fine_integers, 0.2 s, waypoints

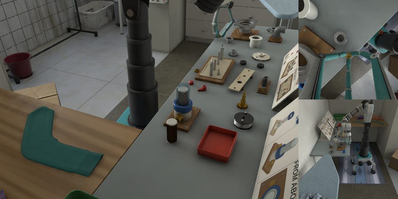R 336 242 842, 0 1 -100, -99 -11 0, 16, tips 0 -13 199, 14 8 199, -12 8 199. Base. Camera 543 -1125 1377, -34 76 -56, 92 38 -5
33565,24182,84249,-23373,20957,85,1643,0,-1349,19865,1383,785,19883,-1219,776,19880,0,0,0

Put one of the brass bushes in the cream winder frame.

33935,22113,86733,-23324,21014,94,186,0,-370,19538,34,29,19412,2,41,19414,3,-2,0
